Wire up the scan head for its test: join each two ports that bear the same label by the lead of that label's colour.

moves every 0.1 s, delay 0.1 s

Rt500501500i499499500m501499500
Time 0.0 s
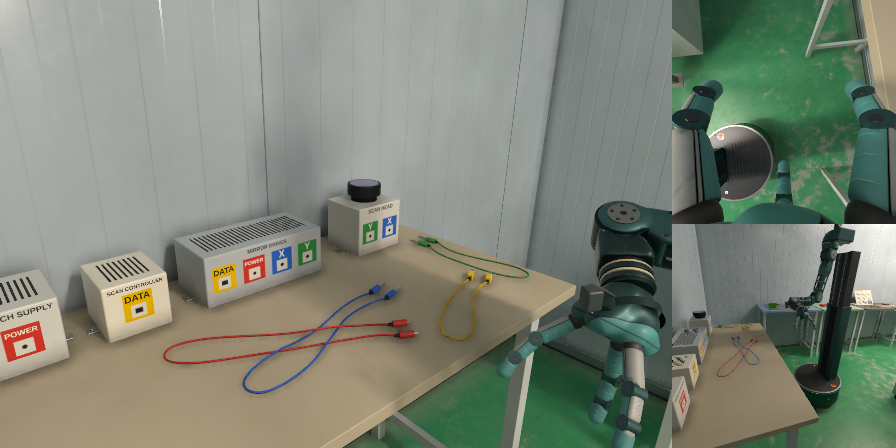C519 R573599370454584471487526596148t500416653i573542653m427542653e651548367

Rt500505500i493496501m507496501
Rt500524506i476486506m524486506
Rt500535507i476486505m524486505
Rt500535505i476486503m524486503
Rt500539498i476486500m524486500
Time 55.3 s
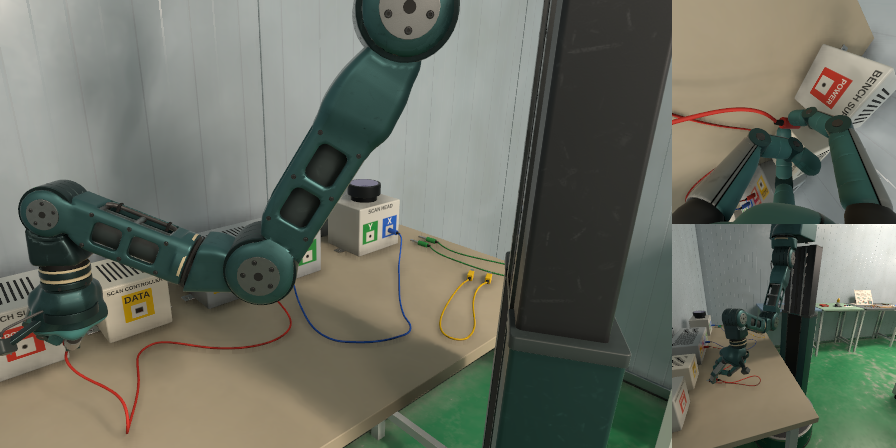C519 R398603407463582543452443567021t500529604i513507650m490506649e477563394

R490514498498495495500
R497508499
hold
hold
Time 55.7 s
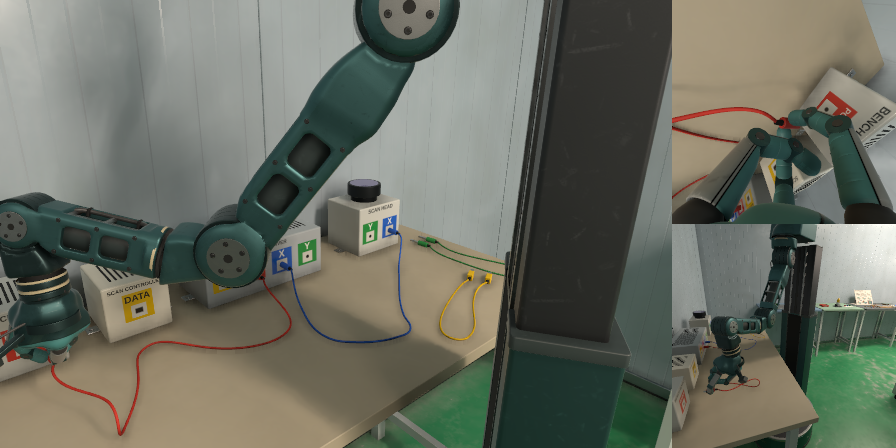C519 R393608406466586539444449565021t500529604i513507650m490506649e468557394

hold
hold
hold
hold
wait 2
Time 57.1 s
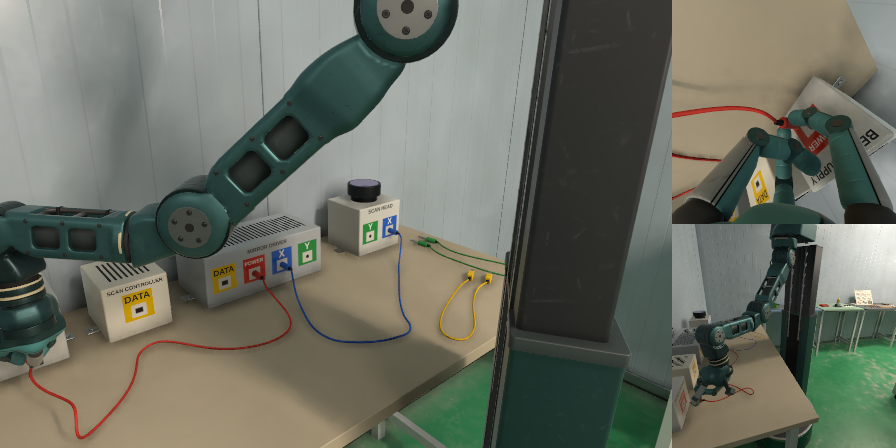C519 R381612410466585540444448564021t500529604i513507650m490506649e458548396

R495499506
R495500506
R496500505
R496499505
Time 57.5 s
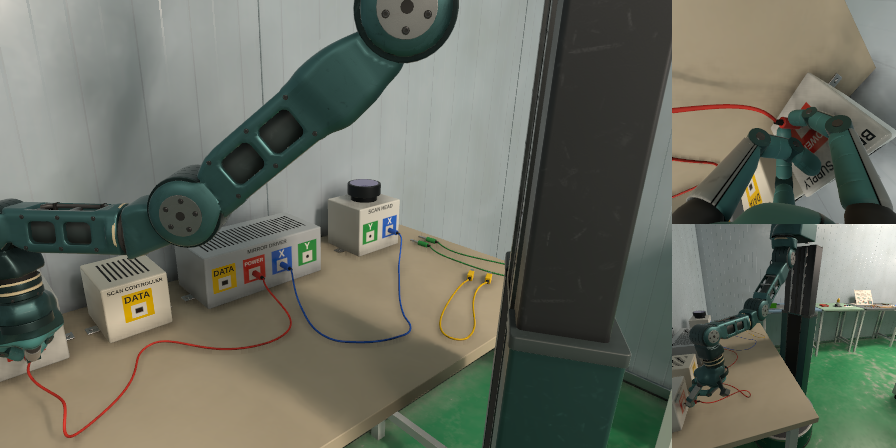C519 R379612413466585539444448564021t500529604i513507650m490506648e454545398

hold
hold
R498500503
hold
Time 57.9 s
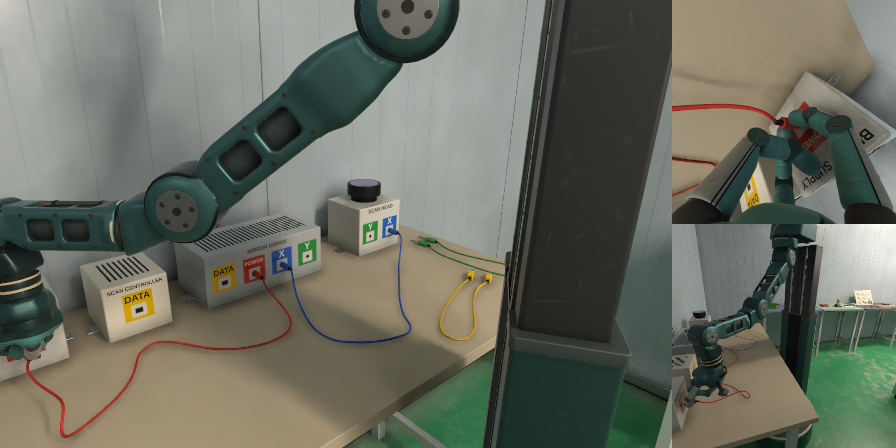C519 R379612413466585539444448564021t500529604i513508650m490506648e454544398

hold
R496500505
R493500509
R491500511
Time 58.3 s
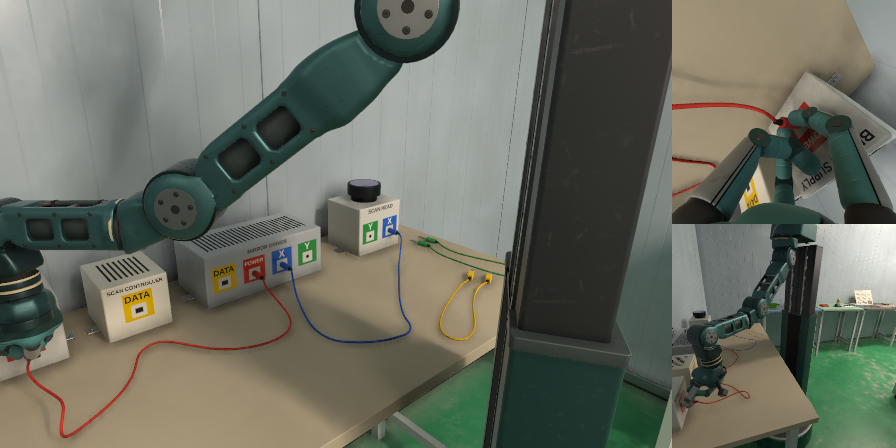C519 R378612413466585539443448564020t500529604i513507650m490506648e453543398

R491501512
R492501511t500500501
R492500509
R496500505t500500502
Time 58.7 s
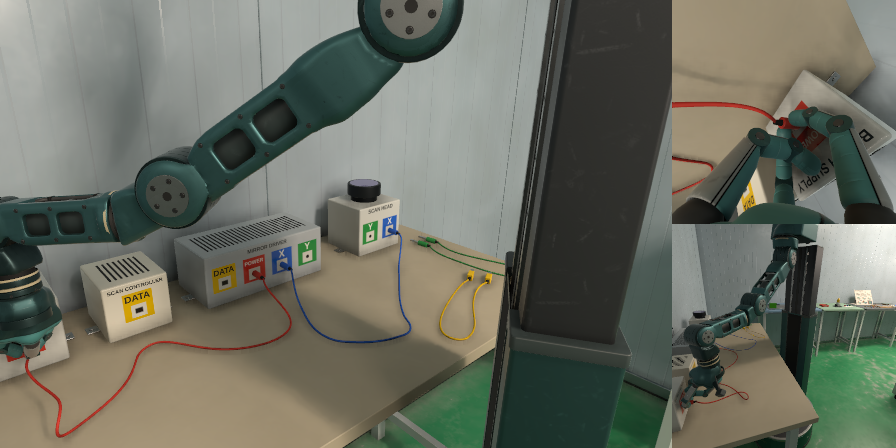C519 R378612414466586539443448564021t500529605i513508649m490506648e451540399

R500500500
R501500500
hold
R500500500
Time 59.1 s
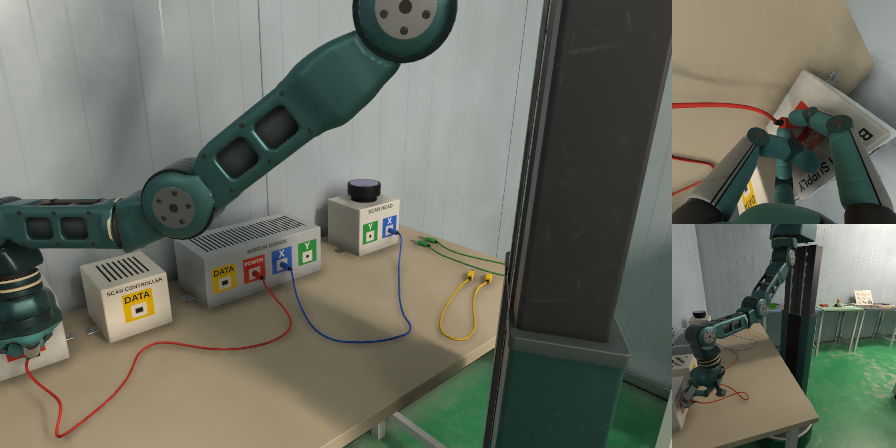C519 R378612414465585539444448564021t500529606i513508650m490506648e453543399

hold
Rt500500499i502501499m501499497
Ri509505498m491505498
Ri509505498
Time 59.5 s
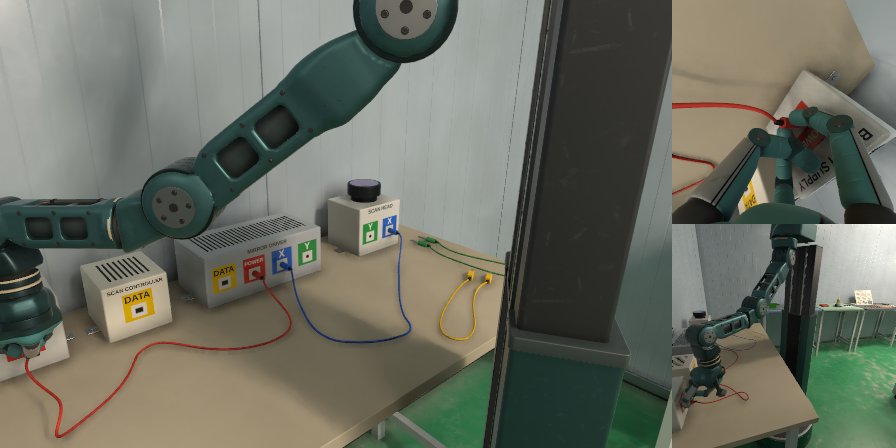C519 R378612414465585539444448564022t500529606i514508649m489506648e453543399

Ri509505497m491505498
Rt500500501i505503502m490506502
Ri500500504m495503505
Ri497498504m500500505
